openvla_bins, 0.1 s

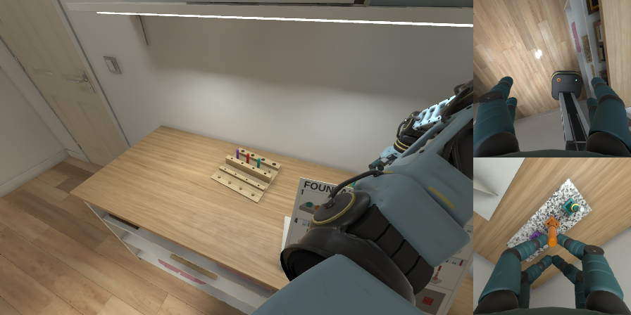R 521 75 655, 0 75 66, -43 -59 68, 9, tips 19 -12 131, 19 13 132, -19 6 130, -19 -6 130. L -477 167 255, 0 75 66, 70 -47 54, 112, tips 19 66 131, 19 -66 131, -19 -66 131, -19 66 131. Base. Head -46 41. Camera 634, 0 -75 -66

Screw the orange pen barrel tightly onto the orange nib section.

128 130 125 128 162 158 0 128 126 129 128 134 130 128 130 130 128 126 130 128 128 128 128 128 128 255 128 128 128 128 128 128 128 128 128 128 128 128 128 128 128 128 128
